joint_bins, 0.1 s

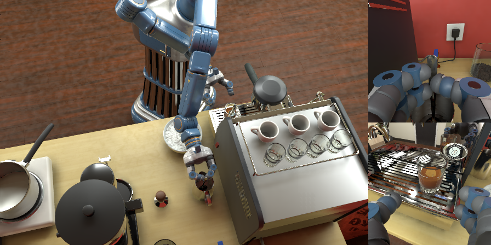R joints -28 92 39 90 5 -45 27, 340 442 127, 42 84 -34, 89 -45 0, 73, tips 0 -49 116, 15 47 118, -16 47 118. L joints 23 68 -9 63 -148 53 -119, 677 568 147, 62 78 -10, 78 -63 0, 0, tips 0 13 108, 15 -8 112, -15 -7 111. Torso joints 327. Camera 1077 693 1357, -40 -22 -89, -53 85 3

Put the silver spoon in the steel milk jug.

131 126 128 138 126 122 129 164 128 128 128 128 128 128 128 128 128 128 128 128 128 128 128 128 0 128 128 128 128 128 128 128 128 128 128
